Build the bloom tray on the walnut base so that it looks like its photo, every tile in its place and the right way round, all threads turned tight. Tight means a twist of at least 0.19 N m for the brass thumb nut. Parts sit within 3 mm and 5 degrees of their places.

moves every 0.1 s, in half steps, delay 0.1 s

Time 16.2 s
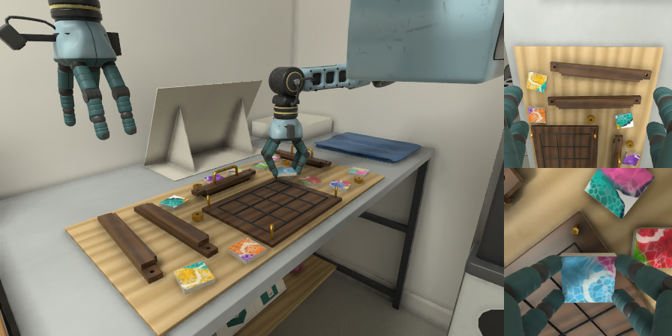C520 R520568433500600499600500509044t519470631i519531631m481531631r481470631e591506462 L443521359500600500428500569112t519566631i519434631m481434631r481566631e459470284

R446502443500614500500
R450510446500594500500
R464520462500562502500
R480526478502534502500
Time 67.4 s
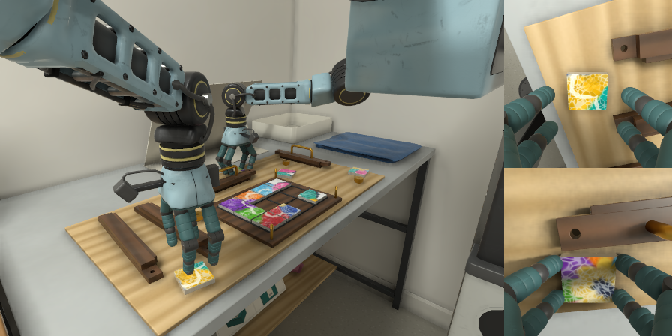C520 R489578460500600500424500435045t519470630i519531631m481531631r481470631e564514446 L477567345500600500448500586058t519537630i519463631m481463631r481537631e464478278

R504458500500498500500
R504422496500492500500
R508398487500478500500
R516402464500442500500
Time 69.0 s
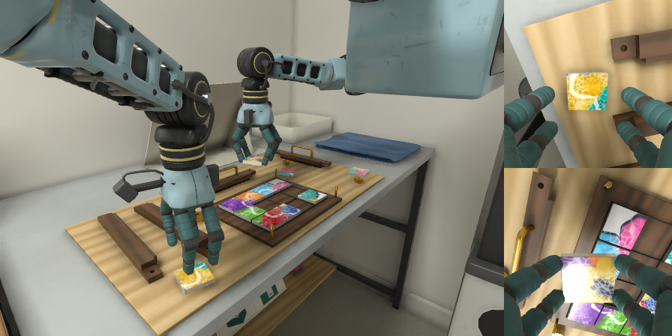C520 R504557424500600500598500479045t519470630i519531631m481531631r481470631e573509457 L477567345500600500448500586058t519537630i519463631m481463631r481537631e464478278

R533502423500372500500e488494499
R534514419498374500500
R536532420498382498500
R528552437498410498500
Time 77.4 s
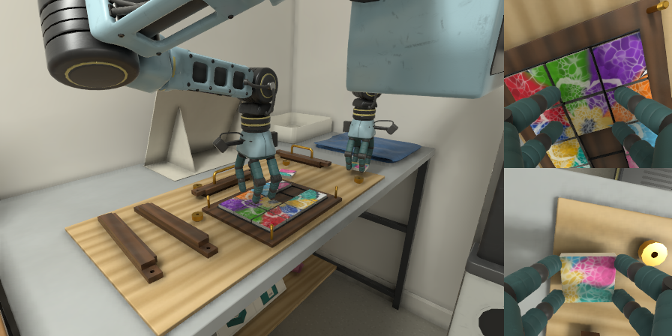C520 R577572456500600500449500414045t519470631i519531631m481531631r481470631e643477458 L499567397500600500460500592045t519530631i519469631m481469631r481531631e456495339

R417478438500394500500 L344490472500590502500t500498500i500503500m500503500r500497500
R417490438500382500500 L344490472500592502500t500495499i500507499m500507499r500493499
R420494440500378502500 L346490470500592502500t500501500i500501500m500500501r500500501
R426496443500378502500e430574512 L346490470500588502500t500501500e494466451
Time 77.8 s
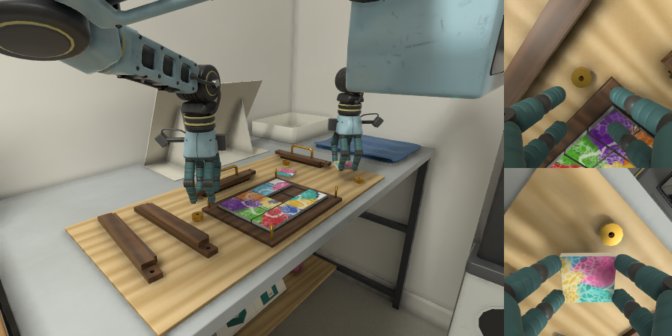C520 R562568445500600500519500402045t519470631i519531631m481531631r481470631e634494461 L469565392500600500519500598036t519526631i519474630m481474631r481526631e450485321

R430496445500378502500e424564509 L348490470500584502500i500498501
R432496448502380500500e420554511 L354490473500574502500m500499500r500501500
R431496450502380500500 L366492474500564502500
R431496450500380500500 L388492479500548502500
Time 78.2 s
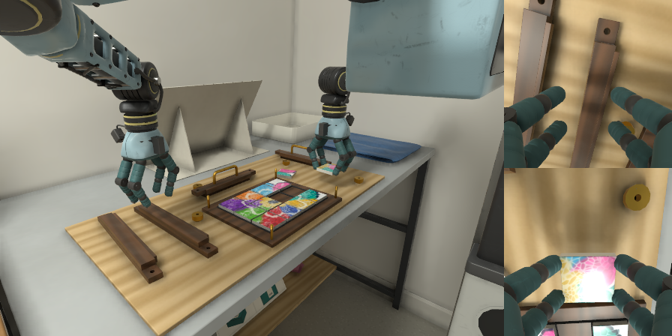C520 R549568436500600500580500440045t519470631i519531631m481531631r481470631e620504463 L443564387500600500561500579040t519528631i519472631m481472631r481528631e450481316

R432496448500378502500 L410494481500536502500
R430496445500378502500 L435494486500524502500
R428496445500378502500 L455496491500516502500
R422496441500382500500 L476496495
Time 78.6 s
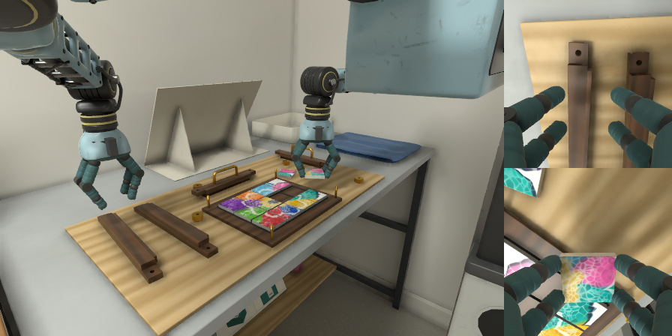C520 R538568428500600500600500501045t519470631i519531631m481530631r481470631e608509463 L430563384500600500573500568040t519528631i519472631m481472631r481528631e450480315

R420498440500388500500 L490498497
R424504443500404502500
R435510450500424502500
R458520465500454502500
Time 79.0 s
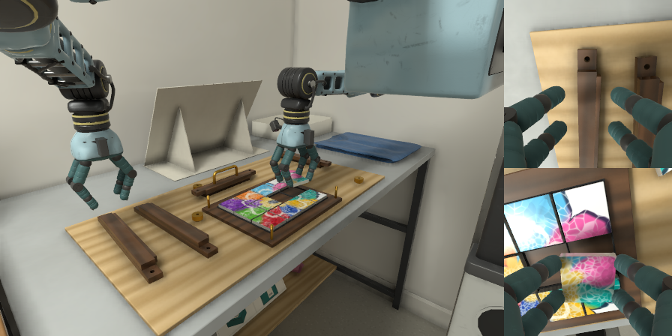C520 R524568418501600500579499561045t519470631i519530631m481530631r481470631e589511461 L427563384500600500575500566040t519528631i519472631m481472631r481528631e450480316

R480524482
R495518495
hold
R502502500
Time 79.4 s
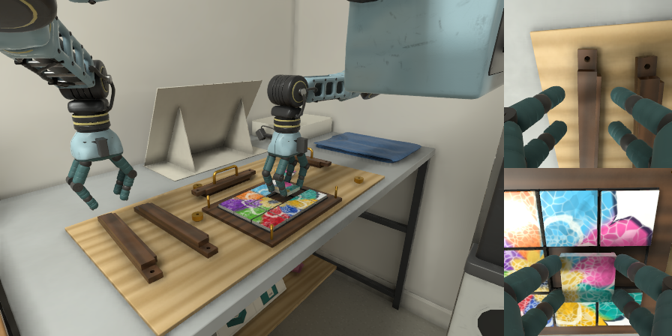C520 R520572414500600500569499572045t519470631i519530631m481530631r481470631e582512458 L427563384500600500575500566040t519528631i519472631m481472631r481528631e450480316

hold
hold
R502498500500498500500
hold
L504498502
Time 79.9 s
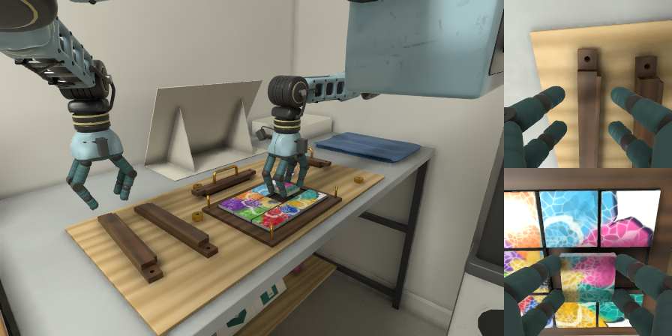C520 R520572414500600500569500572045t519470631i519530631m481530631r481470631e582512458 L427563384500600500575500566040t519528631i519472631m481472631r481528631e450480316

R502500498
hold
L504498500
hold
hold
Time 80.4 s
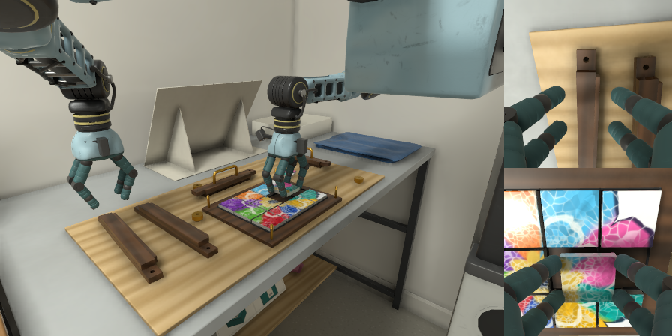C520 R520572414500600500569500572045t519470631i519530631m481530631r481470631e582512458 L428563384500600500575500566040t519528631i519472631m481472631r481528631e450480316

R504502500502502498500t500511498i500481496m500482496r500518496
R504508500505502495500t500510498i500483496m500483496r500516496
R502512500507502493500t500509498i500484496m500484496r500515497
R500514500509500493500i500485496m500485496
R500512500507500495500t500508498i500485497m500486497r500514497
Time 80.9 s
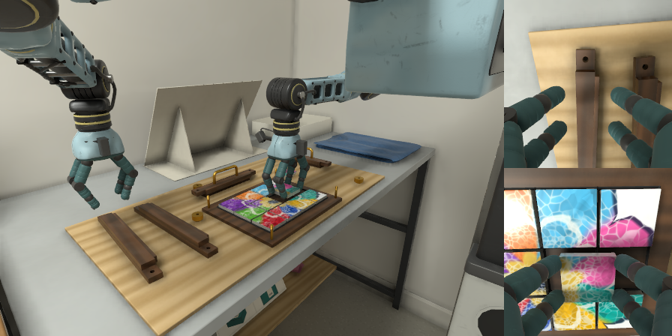C520 R520573414503600502570496572045t519470631i519531631m481531631r481470631e581513457 L428563384500600500575500566040t519528631i519472631m481472631r481528631e450480316

R502510500t500506499i500489498m500490498r500510498
Rt500502500i500496500m500497500r500504500
Rt500499500i500501500m500501500r500499500
Rt500497500i500503500m500503500r500497500
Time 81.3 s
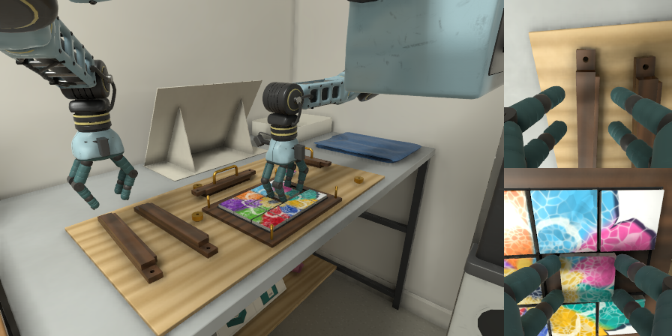C520 R520575414505600505569492572046t519469631i519531631m481531631r481469631e579513456 L428563384500600500575500566040t519528631i519472631m481472631r481528631e450480316

Rt500496500i500504500m500503500r500496500
hold
Rm500502500
hold
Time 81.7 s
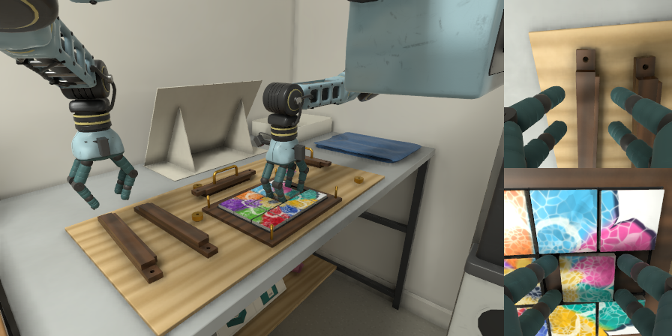C520 R520575414505600505569493572054t519465631i519535631m481534631r481465631e579513456 L428563384500600500575500566040t519528631i519472631m481472631r481528631e450480316

hold
R502500498
R502498498498500502500
R504492500493500505500
R504486502489500511500
R504488500
R500494498495500505500
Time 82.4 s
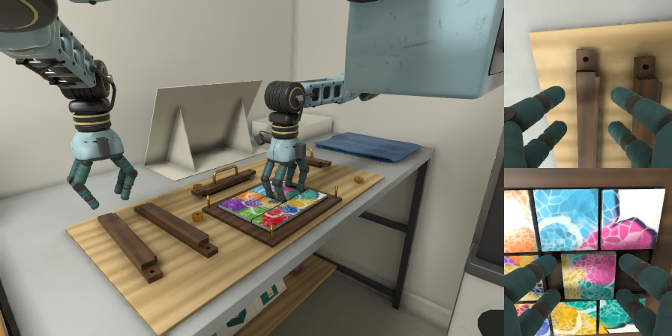C520 R520574414502600501570498572054t519465631i519535631m481535631r481465631e582513458 L428563384500600500575500566040t519528631i519472631m481472631r481528631e450480316

R495498493
R489500489
R488500484
R488500484
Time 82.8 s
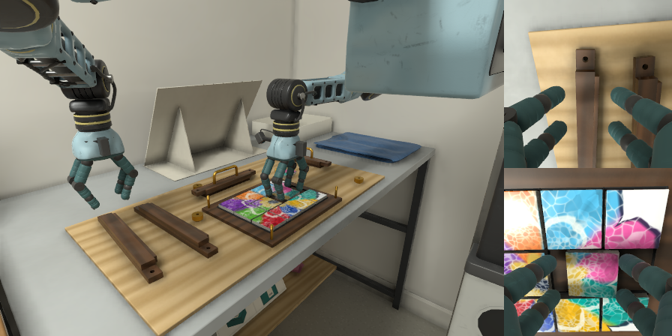C520 R519573413500600500570500572055t519465631i519535631m481535631r481465631e581513457 L428563384500600500575500566040t519528631i519472631m481472631r481528631e450480316

R488498484
R487498486
R489498487
R493496491t500498500i500502500m500502500r500498500
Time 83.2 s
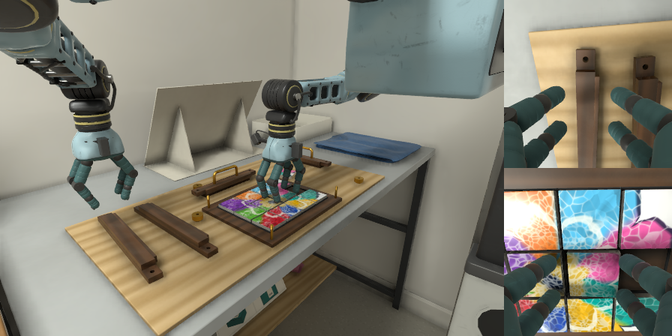C520 R516573410500600500570500572055t519465631i519535631m481535631r481465631e578514455 L428563384500600500575500566040t519528631i519472631m481472631r481528631e450480316

R498480498
R503462510500504502500
R513452546500528502500
R522458585500556500500
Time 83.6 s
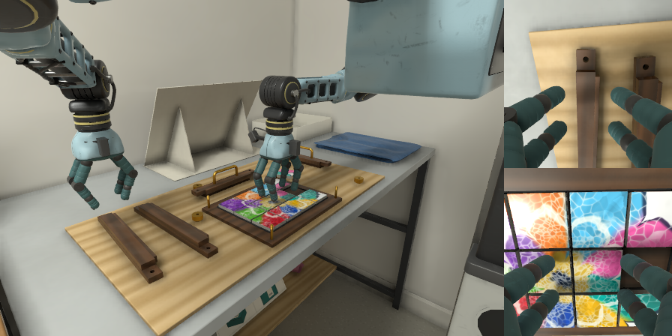C520 R515569411500600500571500571058t519463631i519537631m481537631r481463631e578512457 L428563384500600500575500566040t519528631i519472631m481472631r481528631e450480316

R530472622500592500500
R536488643500616498500
R537498647500626498500
R534500641500622500500
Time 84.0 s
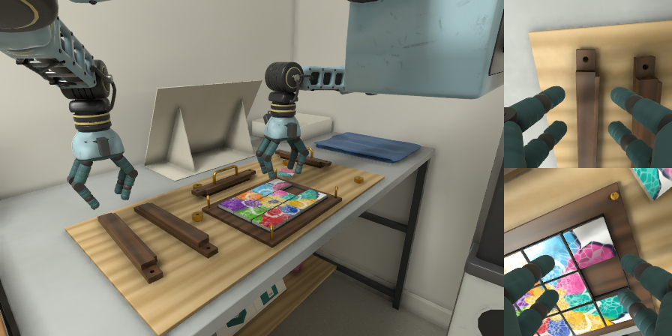C520 R520565432500600500597500523058t519463631i519537631m481537631r481463631e592509463 L428563384500600500575500566040t519528631i519472631m481472631r481528631e450480316

R530502622500600500500
R526502602502576500500
R520508571502548498500
R513512546502526500500
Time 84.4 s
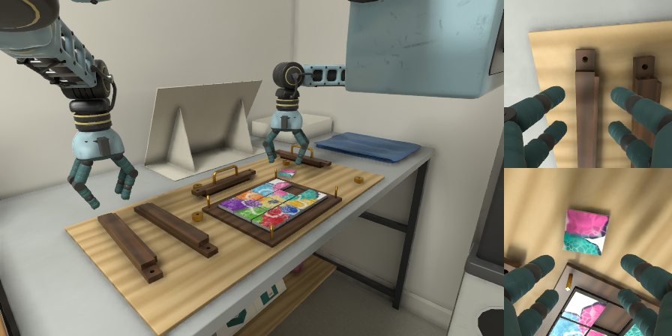C520 R524565451500600499595500469058t519463631i519537631m481537631r481463631e600507464 L428563384500600500575500566040t519528631i519472631m481472631r481528631e450480316

R508510521
R505506509502504500500
hold
hold
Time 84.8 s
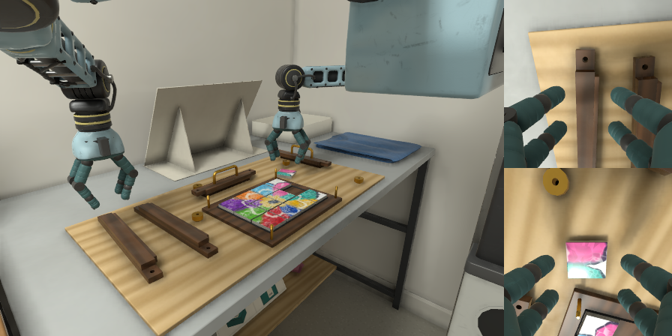C520 R526567457500600500591500458058t519463631i519537631m481537631r481463631e602507464 L428563384500600500575500566040t519528631i519472631m481472631r481528631e450480316

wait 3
R502498500
hold
hold
R500512498
R500526498
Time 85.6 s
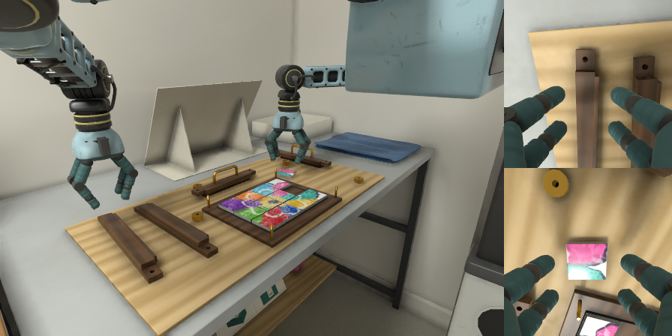C520 R526567457500600500591500458058t519463631i519537631m481537631r481463631e602507464 L428563384500600500575500566040t519528631i519472631m481472631r481528631e450480316

R500542498
R500546498
R500544498
R500536498500500500500t500505500i500495500m500495500r500505500
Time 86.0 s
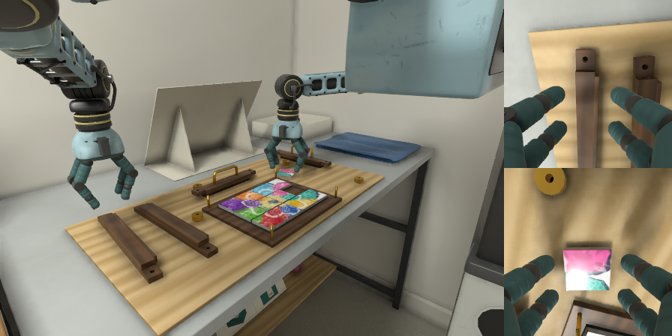C520 R525575457500600500591500458058t519463631i519537631m481537631r481463631e601509463 L428563384500600500575500566040t519528631i519472631m481472631r481528631e450480316

R500524498
R502512498t500505500i500495500m500495500r500505500
R502504498t500505500i500495500m500495500r500505500
Rt500501500i500499500m500499500r500501500
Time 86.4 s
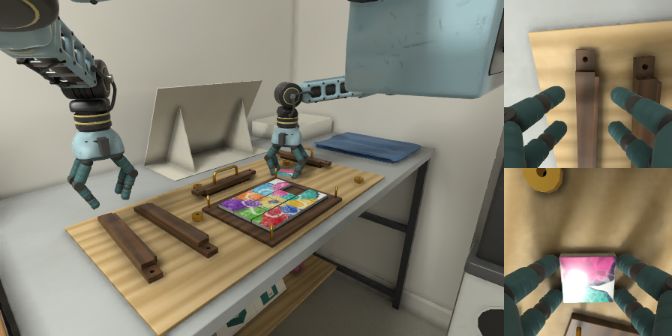C520 R525578457500600500591500458049t519468631i519533631m481533631r481467631e601510462 L428563384500600500575500566040t519528631i519472631m481472631r481528631e450480316

Rt500505500i500491499m500492499r500509499
Rt500510498i500483497m500484497r500516497
Rt500513497i500478495m500479495r500521495
R502498500
R500484500
R500464498500498500500
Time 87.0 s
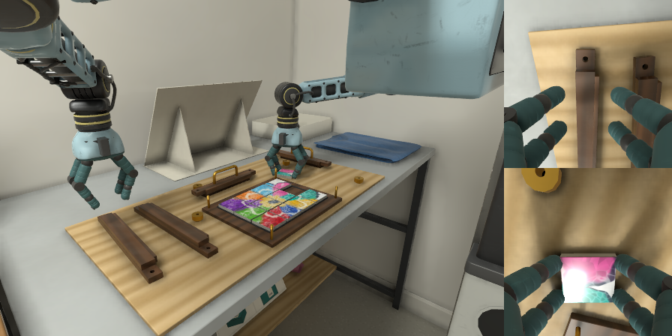C520 R526578457500600500591500458045t519470631i519531631m481531631r481470631e601510462 L428563384500600500575500566040t519528631i519472631m481472631r481528631e450480316

R504436486500486500500
R506420468500470500500
R509430443500440500500
R512452419500412500500
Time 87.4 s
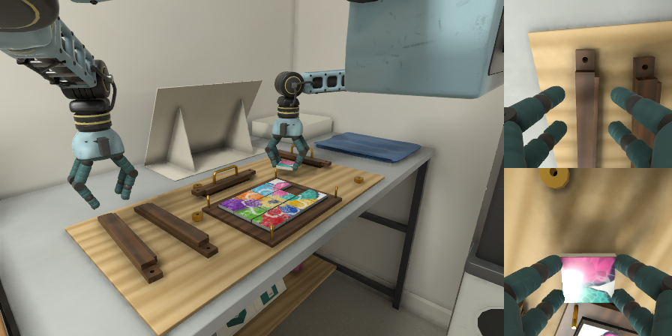C520 R526569455500600500593500464045t519470631i519531631m481531631r481470631e602508464 L428563384500600500575500566040t519528631i519472631m481472631r481528631e450480316

R513476407498392500500
R513490403498386500500
R513502403498388498500
R513510405500396500500
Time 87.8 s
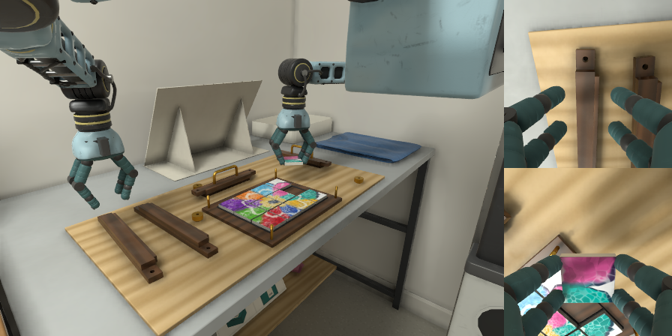C520 R528563438500600500596500530045t519470631i519531631m481531631r481470631e599506465 L428563384500600500575500566040t519528631i519472631m481472631r481528631e450480316

R513524421500418500500
R511536441498442500500
R508542467498468500500
R504536484
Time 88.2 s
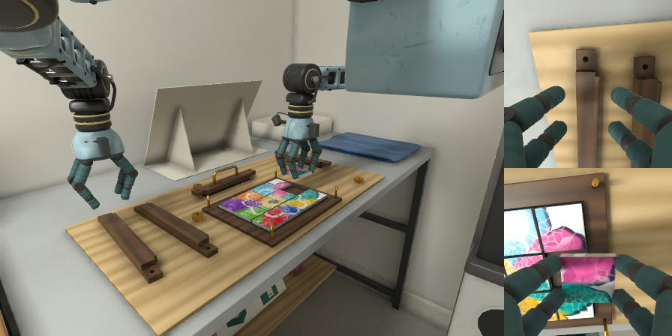C520 R530568425500600500571500570045t519470631i519531631m481531631r481470631e595509463 L428563384500600500575500566040t519528631i519472631m481472631r481528631e450480316

R502522496
hold
hold
hold
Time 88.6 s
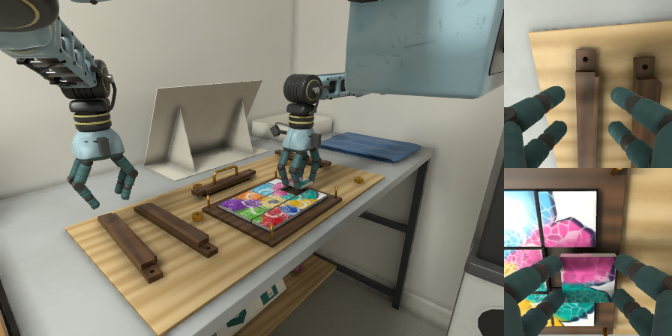C520 R530572424500600500569500573045t519470631i519531631m481531631r481470631e595510463 L428563384500600500575500566040t519528631i519472631m481472631r481528631e450480316

R500504498504500496500
R498508498507500495500t500512497i500479494m500479494r500520495 L504498496
R498512498509500493500 L514502484
R500514498509500493500 L528508467
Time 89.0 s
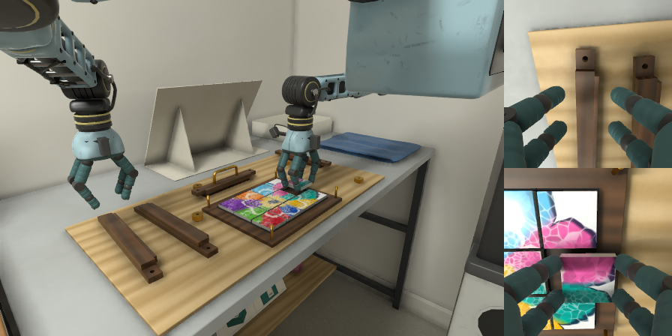C520 R529573424503600503569496572044t519470630i519531631m481530631r481470631e593511462 L428563383500600500575501566040t519528631i519472631m481472631r481528631e450480315

R500512498 L547516447
R502510498t500510498i500483496m500484496r500516496 L558524434
R502506498t500503499i500494499m500494499r500506499 L558534436500500498500
R502504498500500500500t500499500i500501500m500501500r500499500 L548540447
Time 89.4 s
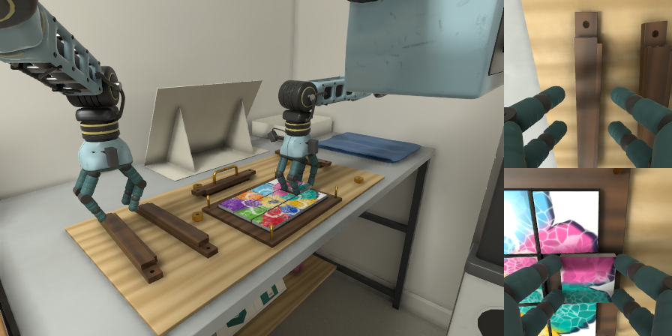C520 R529575424505600505569493572045t519470630i519531631m481530631r481470631e591511461 L436566375499600500575501566040t519528631i519472631m481472631r481528631e451480308

Rt500497500i500503500m500503500r500497500 L532542466
R502498500t500496500i500504500m500504500r500496500 L518540480t500494500i500506500m500505500r500495500
R504492502495500505500t500497500r500497500 L509530489t500490500
R504486502489500511500 L504520496t500495500i500506500m500505500r500495500
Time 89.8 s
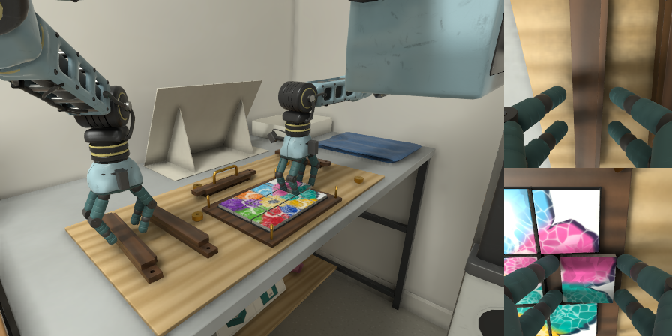C520 R529575424504600505569494572053t519466630i519534631m481534631r481466631e592511461 L441574369500600500575500566031t519523631i519475631m481475631r481525631e452483303

R502488500 Lt500495500i500506500m500505500r500495500
R500494496 Lt500501500i500502500m500505500r500495500
R495498491 Lt500499500i500503499m500502500r500499500
R489500487t500499501 Lt500494498i500511496m500509497r500492497
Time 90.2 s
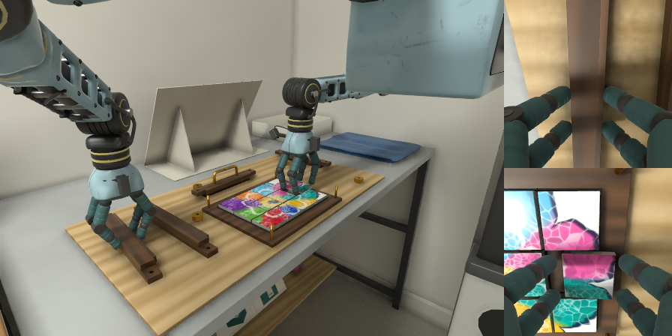C520 R529573423500600500569500573054t519465630i519535631m481535631r481465631e594511462 L441575369500600500575500566027t519521631i519478632m481478632r481521631e452483303

R487500486 Lt500487496i500519493m500518494r500483494
R488500484 L504496500t500484494i500524491m500522491r500478491
R488498484 L504480500i500523491
R488498484 L504458500
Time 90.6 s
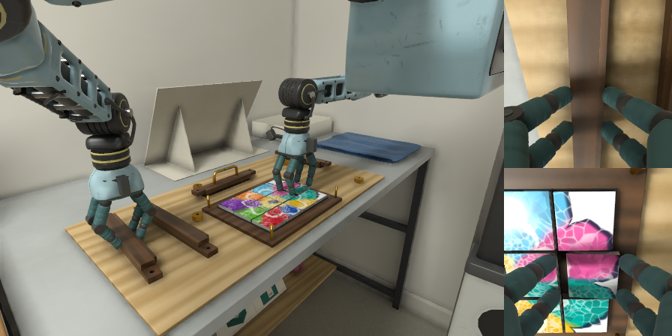C520 R526573421501600500569499572055t519464631i519535631m481535631r481465631e591512461 L441575369500600500575500566024t519519631i519479631m481479631r481519631e452483303

R489500487 L509430507500504500500t500486495
R495496491t500499500i500502500m500502500r500498500 L520412516500512500500
R498480498 L546420540500528500500e492472519
R503464510 L569442564500544500500e487482545
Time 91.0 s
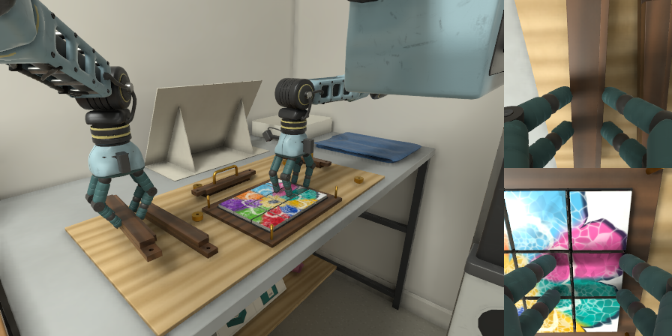C520 R525573419501600500569499572056t519464631i519536631m481536631r481464631e589512460 L443563371500600501578500563023t519519630i519479631m481479631r481519631e453480300

R507456547 L587468581500560500500
R510456586t500505500i500495500m500495500r500505500 L596486588498570500500
R516468625 L598494590500578500500
R519476647t500505500i500495500m500495500r500505500 L598496590500582500500
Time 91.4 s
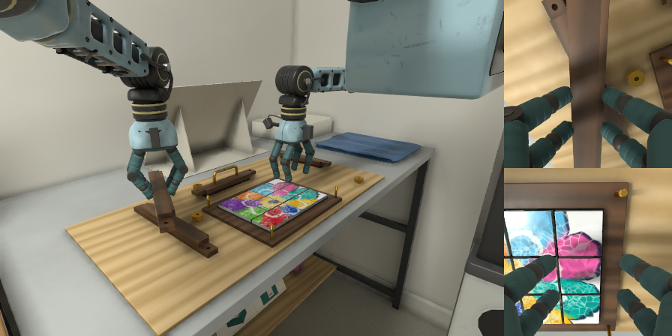C520 R525565431500600500569500573051t519467631i519534631m481534631r481466631e594506465 L459558386500600500597500526023t519519630i519479631m481480631r481519631e450479315

R520484657t500505500i500495500m500495500r500505500 L598498590502586500500
R520484659t500502500i500498500m500498500r500502500 L598498588500586500500
R520486659t500507498i500490498m500490498r500510498 L598498588500584500500e521504615
R520486657t500503499i500496499m500496499r500504499 L596498588500580498500e529500614
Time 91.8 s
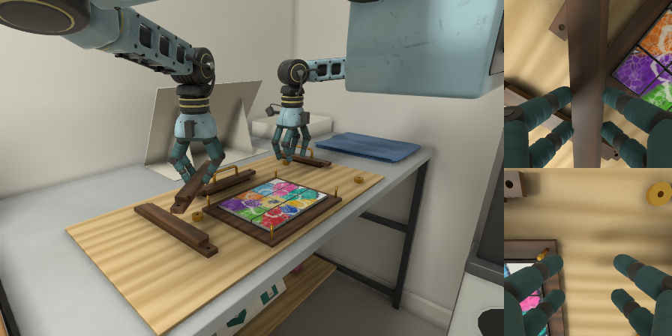C520 R528563456500600499569500573044t519471631i519530631m481530631r481470631e602500468 L474558401499600499598500480023t519519630i519479631m481480631r481519631e450480329

R519486649t500508498i500489498m500490498r500510498 L595498586502574498500e536502607
R516486639t500498501i500502501m500502501r500498501 L591500581502564498500
R514488618 L578508570502550500500
R513490598 L564518556502536500500
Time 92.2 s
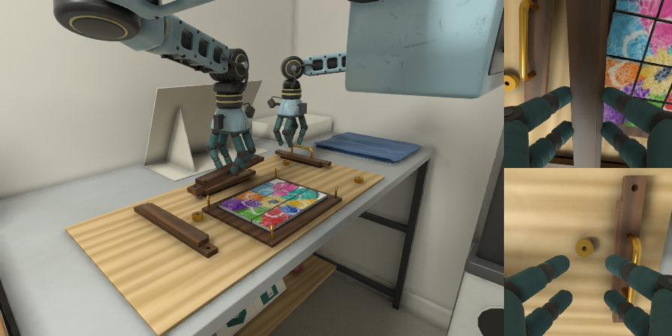C520 R531561484500600499569500572035t519474631i519525631m481525630r481475630e605495470 L492559417500600499578500438023t519519630i519479631m481480631r481519631e458481353

R510492570 L540526535502520498500
R507494547502500500500 L518528514
R501496522m500501500r500499500 L504520502502502500500
L500510496502500500500
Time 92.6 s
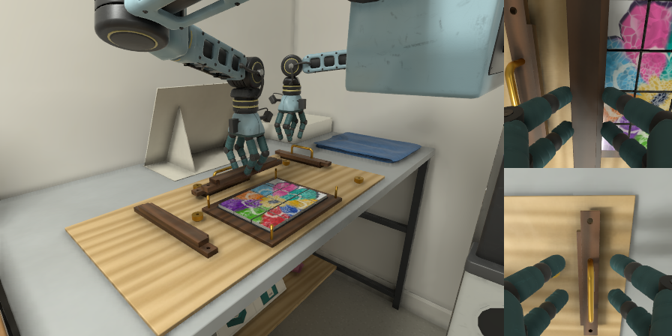C520 R532560495500600499569500573039t519472631i519527631m481527631r481473631e604494470 L497563422500600499572499431023t519519630i519479631m481480631r481519631e462484358

L500502498
R500498498
hold
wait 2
R498498496 L498498496
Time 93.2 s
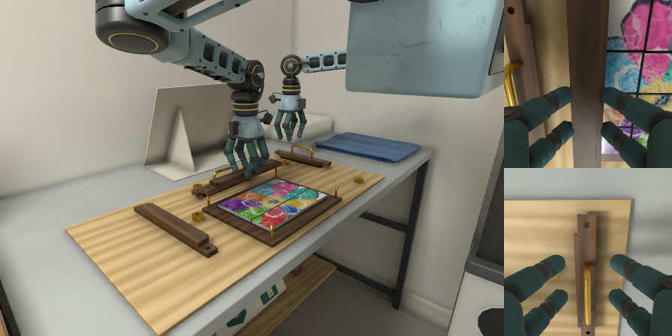C520 R532560496500600500569500573039t519472631i519528631m481528631r481472631e604494470 L497564422500600500572500431023t519519630i519479631m481480631r481519631e462485358

R499498494 L497498494
hold
hold
hold
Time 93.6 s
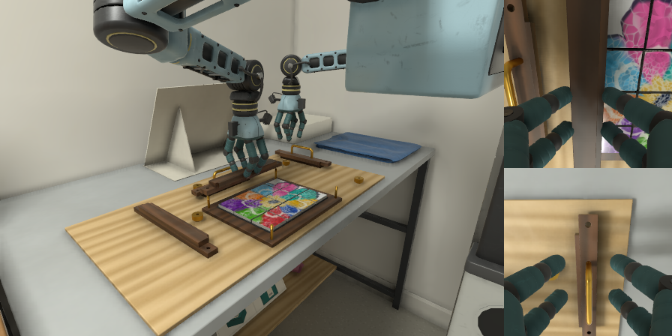C520 R532560495500600500569500573039t519472631i519528631m481528631r481472631e604494470 L496564422500600500572500431023t519519630i519479631m481480631r481519631e462484358

hold
L500500498
L500502498
L500504496
L500506496
L500506496
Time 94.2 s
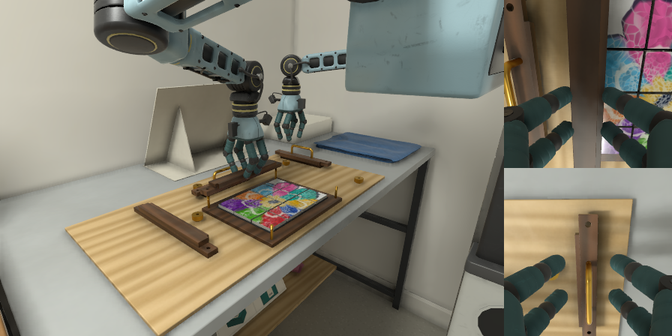C520 R532560495500600500569500573039t519472631i519528631m481528631r481472631e604494470 L496564422500600500572500431023t519519630i519479631m481480631r481519631e462485358

L500508498
L500510498
L500512498
L500514498
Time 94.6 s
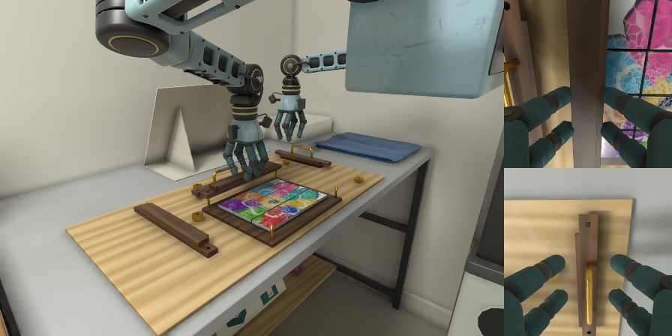C520 R532560495500600500569500573039t519472631i519528631m481528631r481472631e604494470 L496566422500600500572500431023t519519630i519479631m481479631r481519631e462486358

L500514498
L500514498
L500512498
L500512498
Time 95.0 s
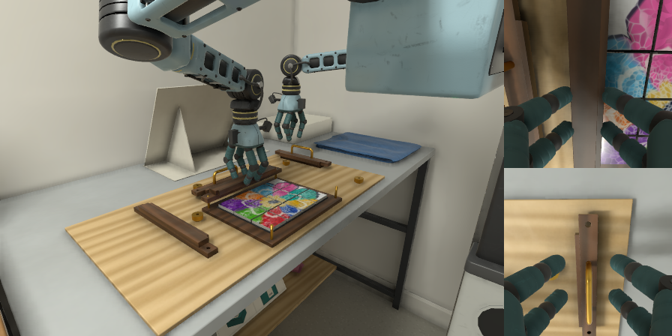C520 R532560495500600500569500573039t519472631i519528631m481528631r481472631e604494470 L497569422500600500572500431023t519519631i519479631m481479631r481519631e463487358

L498512498
L498512498
L498512498
R500498498 L500512498
